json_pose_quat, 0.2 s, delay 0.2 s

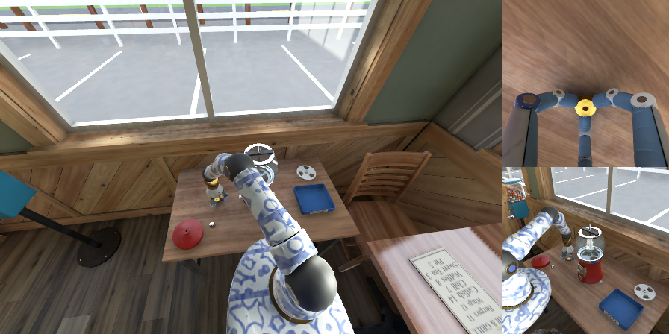R 546 278 7, 0 1 -100, -13 99 1, 24, tips 0 -20 131, 17 10 131, -18 10 132. Base. Head -7 49. Camera 18 142 883, 66 -8 -75, -12 -99 0
{"arm": {"position": [0.546, 0.278, 0.007], "rotation": [0.001, 0.066, -0.998, -0.005], "gripper": 0.024, "thumb": [0.000, -0.020, 0.131], "index": [0.017, 0.010, 0.131], "middle": [-0.018, 0.010, 0.132]}, "base": [0.000, 0.000, 0.000], "head": [-0.121, 0.849]}

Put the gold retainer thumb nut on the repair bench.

{"arm": {"position": [0.546, 0.279, -0.001], "gripper": 0.009, "thumb": [0.000, -0.018, 0.130], "index": [0.013, 0.008, 0.129], "middle": [-0.013, 0.007, 0.128]}}
